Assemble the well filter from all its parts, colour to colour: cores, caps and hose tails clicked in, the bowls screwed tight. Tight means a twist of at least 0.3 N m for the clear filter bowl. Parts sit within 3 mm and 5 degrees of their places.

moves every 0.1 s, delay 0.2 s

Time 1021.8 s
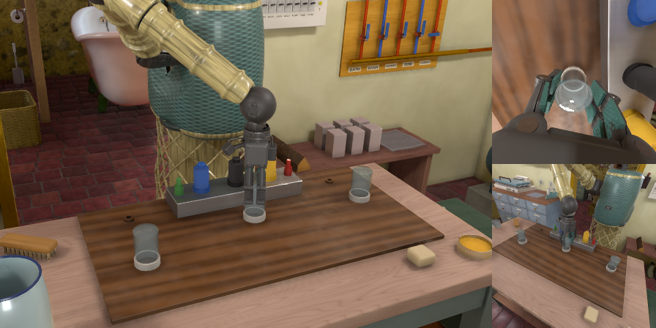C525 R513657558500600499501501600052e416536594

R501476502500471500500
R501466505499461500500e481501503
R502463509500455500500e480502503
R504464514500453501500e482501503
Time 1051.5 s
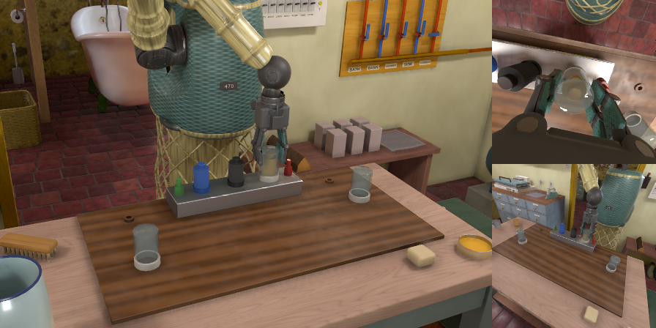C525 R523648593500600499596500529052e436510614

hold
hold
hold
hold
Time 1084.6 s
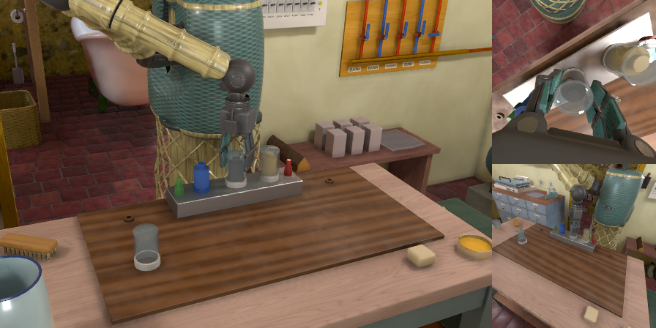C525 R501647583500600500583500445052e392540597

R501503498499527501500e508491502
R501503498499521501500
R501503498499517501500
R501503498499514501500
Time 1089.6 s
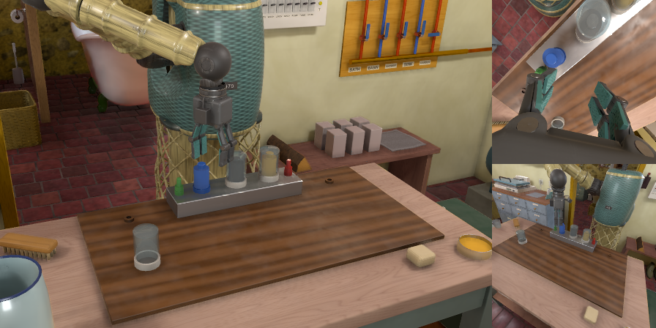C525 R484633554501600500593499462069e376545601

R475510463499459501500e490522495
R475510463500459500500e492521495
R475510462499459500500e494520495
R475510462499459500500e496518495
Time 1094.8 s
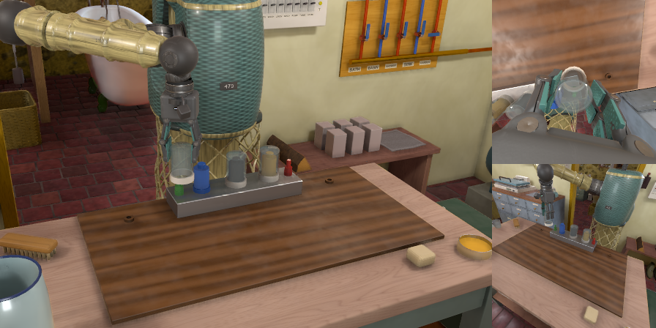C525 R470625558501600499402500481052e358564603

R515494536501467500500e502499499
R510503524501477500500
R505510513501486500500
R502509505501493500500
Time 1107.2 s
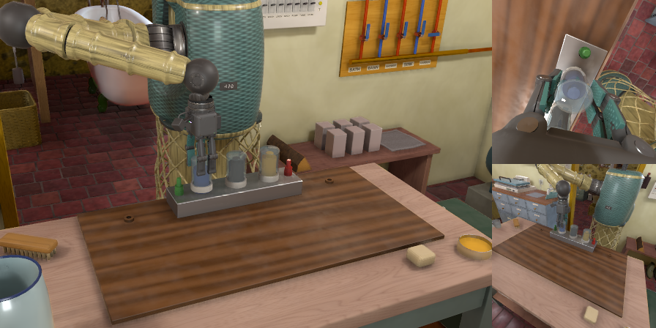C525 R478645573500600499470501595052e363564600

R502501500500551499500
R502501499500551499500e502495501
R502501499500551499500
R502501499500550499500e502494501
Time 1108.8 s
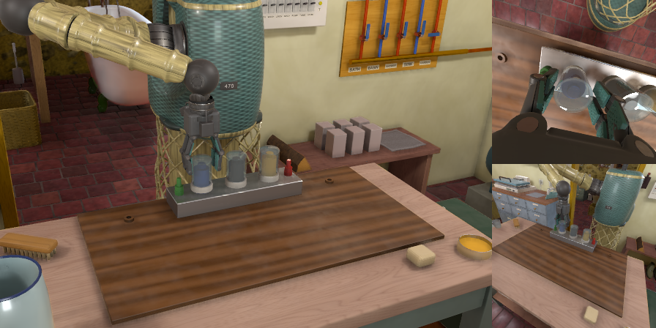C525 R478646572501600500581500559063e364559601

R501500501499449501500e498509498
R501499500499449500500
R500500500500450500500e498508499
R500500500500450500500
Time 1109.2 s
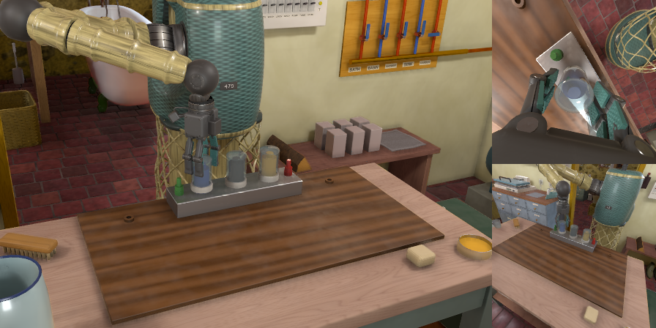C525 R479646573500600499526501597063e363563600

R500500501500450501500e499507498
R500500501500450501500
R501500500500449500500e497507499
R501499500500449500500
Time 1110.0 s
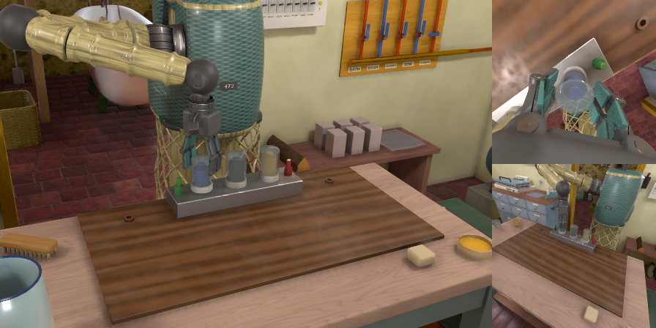C525 R478646572500600500404500527063e362569599

R501500501500449500500e499506499
R501500500500455500500
R500500500500468500500
R500499500499481500500e499504500
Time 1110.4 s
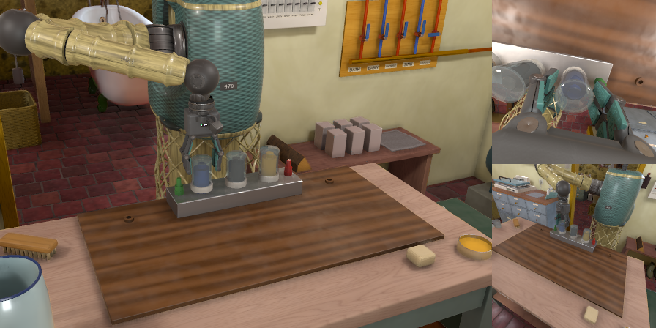C525 R479646573500600500412500453063e362571598

R500500501500492500500
R501500501500498500500
R501500500
R500500500500500500482
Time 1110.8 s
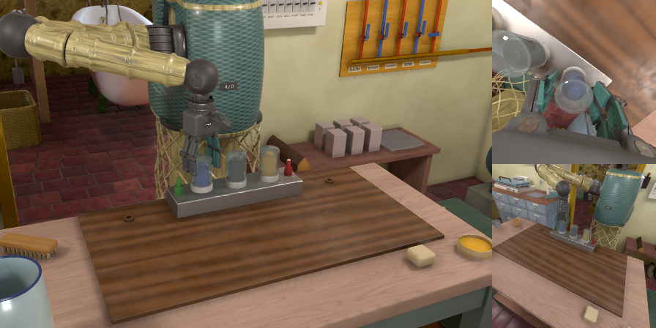C525 R478646573500600500427500432063e361572598

R500500500
hold
hold
hold
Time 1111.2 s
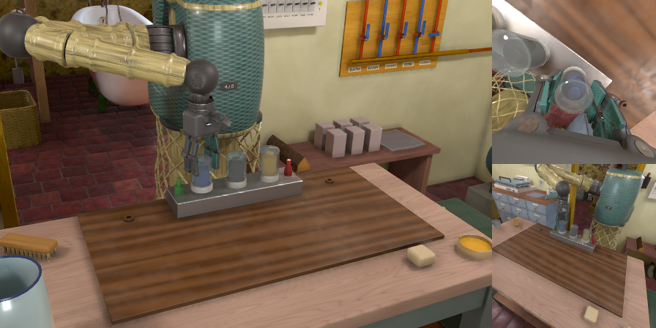C525 R478646572500600499427500432052e361572598

hold
R500500500500513500490
R500500500500527500500
R501501500500538500500e501497500
R501501500500546500500
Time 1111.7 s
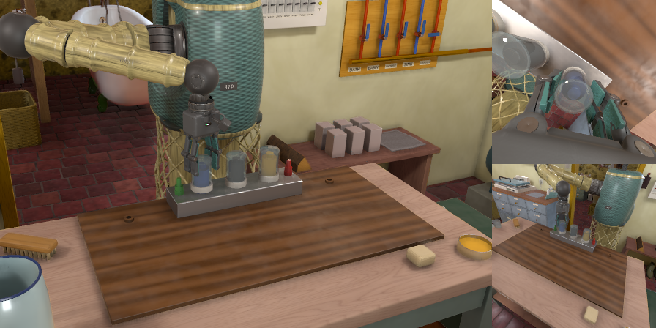C525 R478646572500600499415500448052e362571599

R501501501500550500500e501496500
R501501501500551500500
R501501501500551500500e500495501
R501501501500551499500
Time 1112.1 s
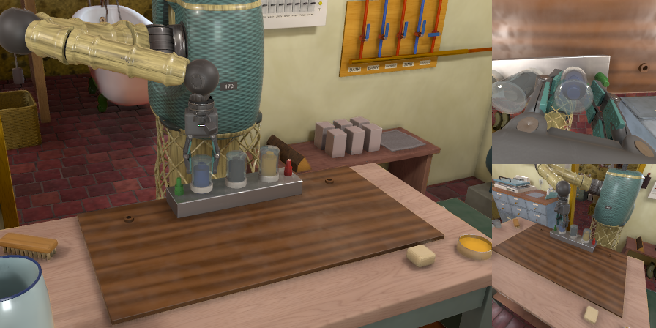C525 R478646572500600499400500510052e362569599

R501501500500550499500e501495501
R502501500500550499500
R502501500500551499500e501495501
R502501500500551499500
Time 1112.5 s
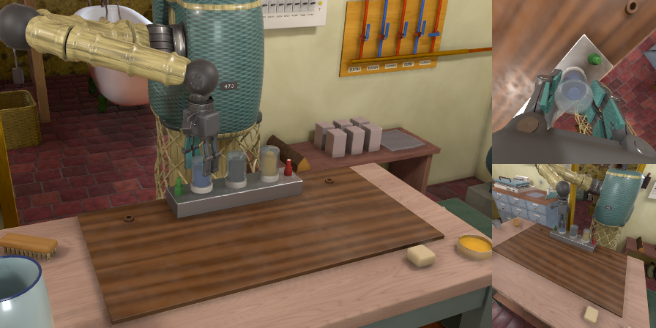C525 R478646572500600499436500577052e363566599

R502501500500550499500e501496501
R502501500500551499500
R502501500499551499500e502495501
R502501499499551499500
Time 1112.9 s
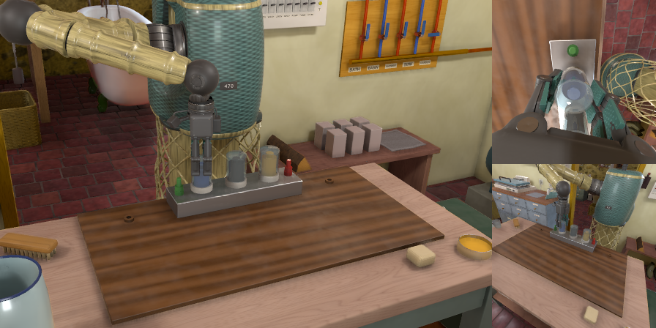C525 R478646573500600500519500598052e364563600

R502501499499550499500e503494501
R502501499499550499500
R502501499499547499500e503495501
R502501499499535500500
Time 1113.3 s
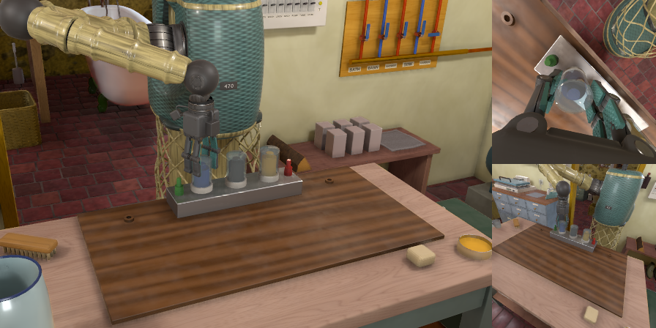C525 R478646573500600500576500565052e365559601

R502501499499522500512
R502501499499511500500
R501500499
hold
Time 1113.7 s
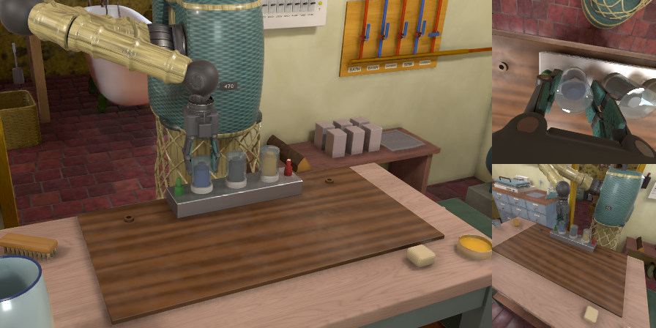C525 R478646573500600500597500523063e366558601

R500499500500496500500
R501500500500485500500e497506499
R501500500500472500500
R500500501500460500500e497507499
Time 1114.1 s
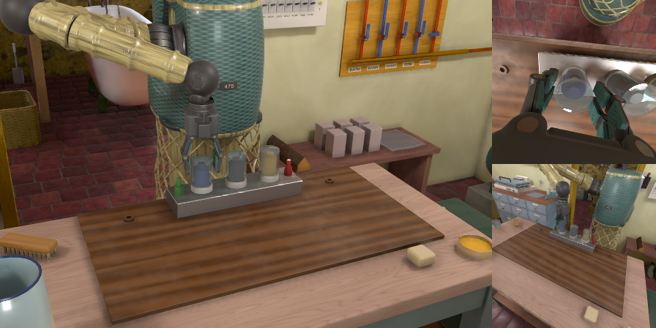C525 R479646572500600500596500527064e365559601

R500500501500452500500
R500500500500449500500e496508499
R501499500499449500500
R501500500500450500500e498509498
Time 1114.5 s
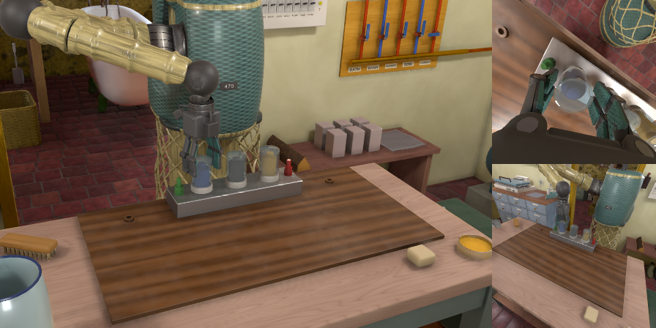C525 R478646573500600500561500579064e364562600

R500500501500450500500
R500500500500449500500e497508499
R500500500500449500500
R500501501500449500500e499507499
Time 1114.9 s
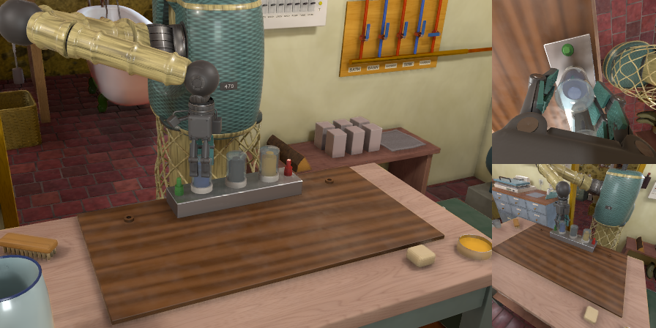C525 R479646572501600500478501598064e363565599

R501499500499450500500e498508499
R501499500499450500500
R500500501500449501500e500506498
R500500501500449501500
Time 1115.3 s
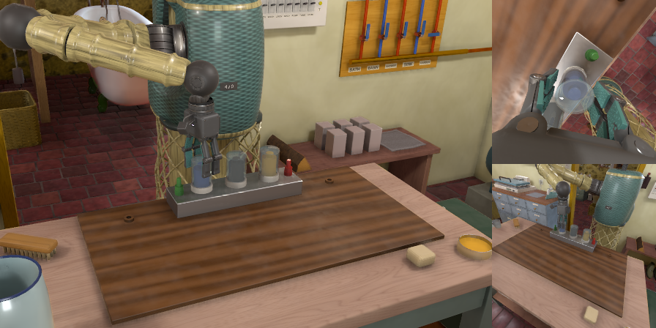C525 R479646572501600499422501562064e362568599

R501500500500450500500e498507499
R501500500500450500500
R500500500500449500500e499507499
R500500500500455500500
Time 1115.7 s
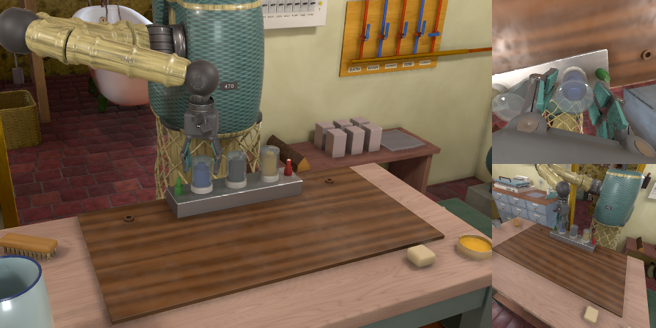C525 R479646572500600499402500479064e362570598

R500500501500468500500
R501499501500480500500
hold
hold
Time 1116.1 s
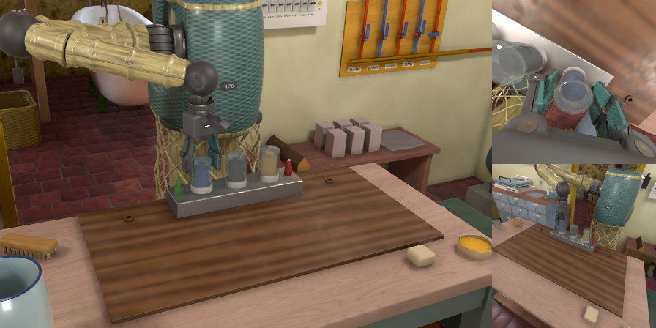C525 R478646573500600499426500433064e362572598

R500500500
R500500500500500500481
hold
hold
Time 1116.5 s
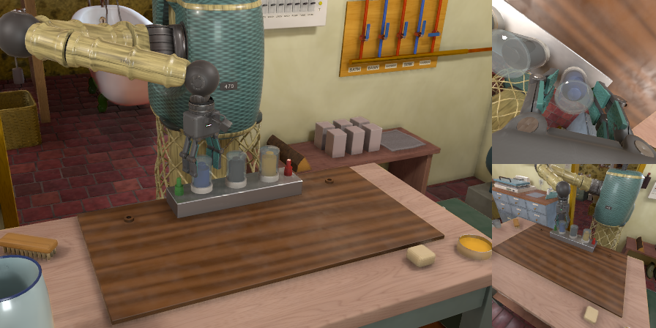C525 R478646572500600500427500432058e362572598

hold
hold
hold
R501500500500513500490e501502499
R501501500500527500500
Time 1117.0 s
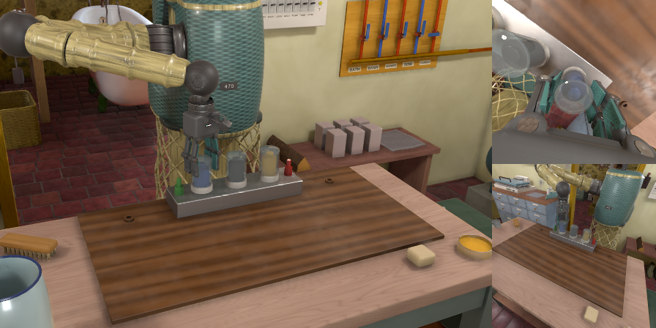C525 R478646572500600499427500432052e362572598

R501502500500538500500e501498500
R501503500500546500500
R501503501500549500500e502496500
R501503501500550500500
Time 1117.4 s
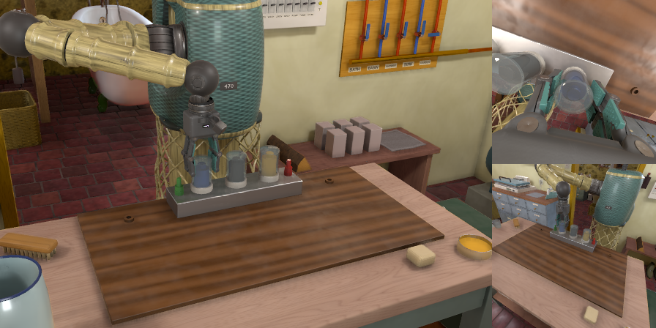C525 R478646572500600499404500471052e362570599

R501503501500551500500e501497500
R501503501500551500500
R501503500500551499500e501496501
R502503500500550499500
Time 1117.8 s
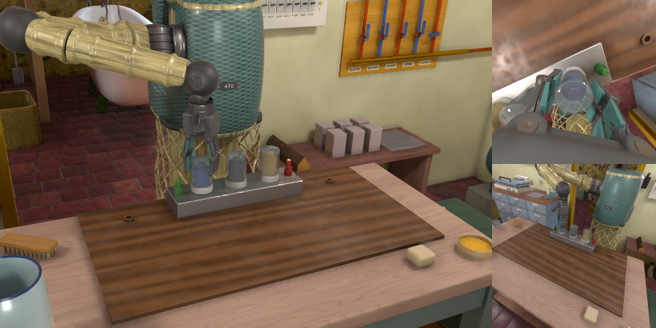C525 R478646572500600499416500554052e362568599

R502503500500550499500e503496500
R502503500500551499500
R502503500500551499500e501496501
R502503500500550499500
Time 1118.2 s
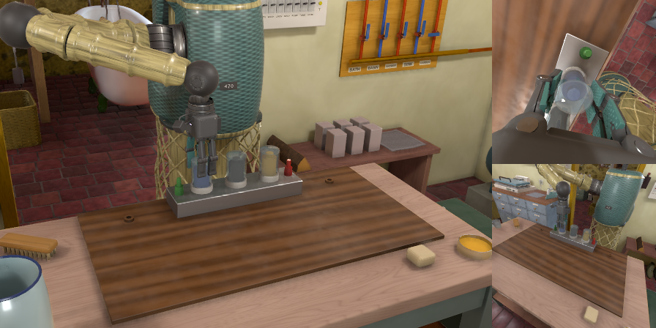C525 R478646573500600500478500597052e363565599

R502503500500551499500e501495501
R502503499499551499500e502497500
R502503499499550499500
R502503499499550499500e502494501
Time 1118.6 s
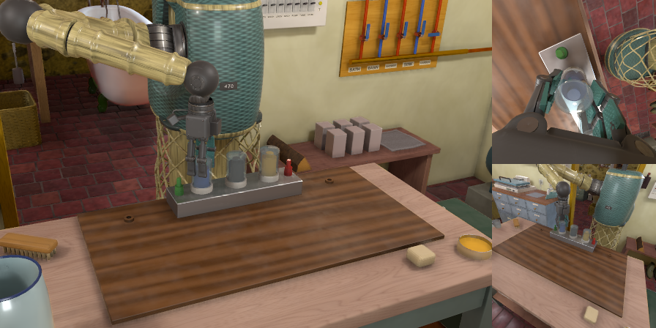C525 R478647573500600500552500586052e364563600

R502503499499551499500
R502503499499551499500e503494501
R502503499499550500500
R501503499499550500500e503494501
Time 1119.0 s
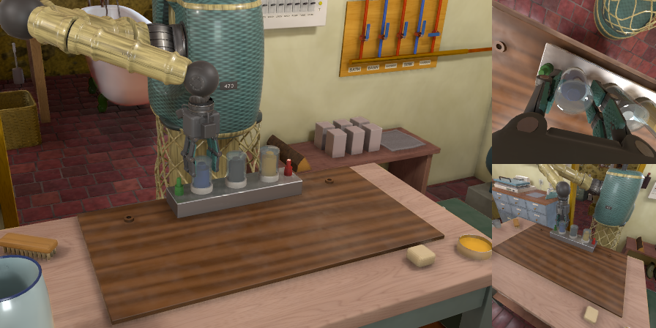C525 R478647573500600500597500525052e365559600

R501503499499549500500
R501503499499546500500e503493501
R501503499499542500500
R501503499499538500500e503494501
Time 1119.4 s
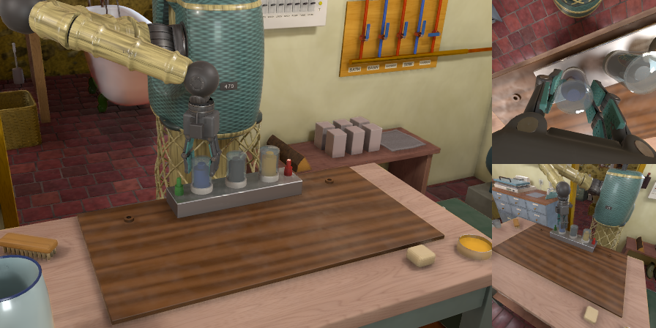C525 R478647573500600500589500454052e366556601

R501503499499532500500
R501503499499527500500
R500503499499522500500e502497500
R500503499499517500500
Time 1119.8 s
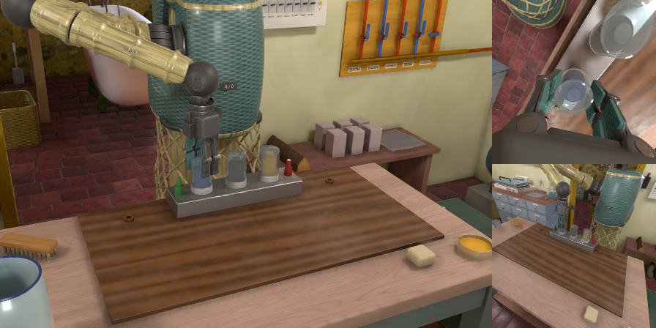C525 R479647573500600500559500420052e367552602

R500503499499514500500
R500503499499513500500
R500503499499511500500
R500503499499510500500
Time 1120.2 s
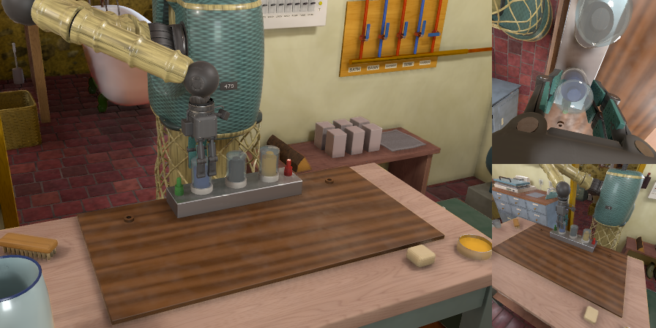C525 R479647573500600500538500407052e368551602

R500503499499510500500e501502499
R500503499499510500500
R500503499499510500500
R500503499499510500500
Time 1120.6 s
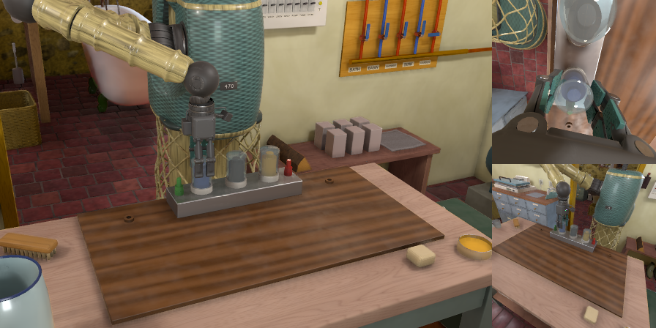C525 R479647573500600500522500403052e368551602

R500503499499510500500
R500503499500510500500
R500503499500508500500
R500500500500500500500
